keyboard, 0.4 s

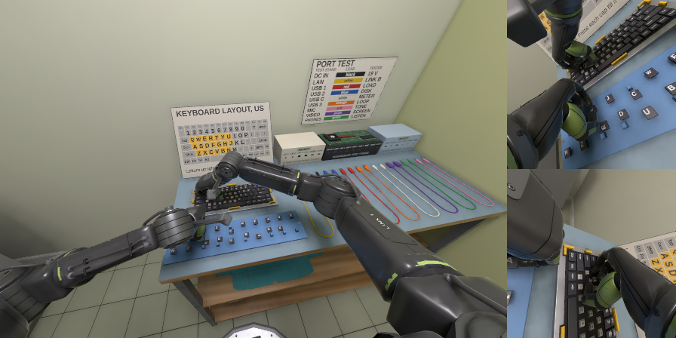R -164 507 425, 2 100 8, -95 0 32, 15, tips 17 26 106, 17 68 108, 7 43 74, -10 40 66, -21 39 59. L -163 509 292, 1 100 -1, 19 -1 -98, 4, tips 18 -33 107, 18 -59 108, 6 -44 63, -10 -41 56, -22 -41 51. Base. Camera 515, 0 64 77, 100 0 0

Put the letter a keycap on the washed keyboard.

R> a2 s3 q17 L> x4 middle 0 -1 0 ring 0 -2 -1
